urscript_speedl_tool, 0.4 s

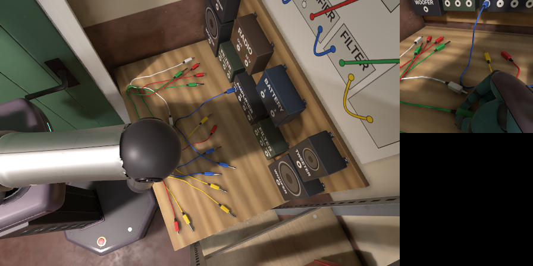R -102 878 272, -28 77 58, 90 1 43, 2, tips 16 35 125, 16 59 126, 7 45 63, -10 43 56, -22 42 51. Base. Camera 892, 4 95 30, 100 -4 0

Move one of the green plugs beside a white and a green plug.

speedl(in_tool([0.000, 0.000, 0.000, 0.00, 0.00, 0.00]), a=5)
rq_move(219)
set_thumb([0.000, -0.031, 0.003])
set_index([-0.002, 0.032, 0.002])
set_middle([0.000, -0.003, 0.013])
set_ring([0.001, -0.002, 0.008])
set_little([0.002, -0.005, 0.010])
set_base([0.000, 0.000, 0.000])
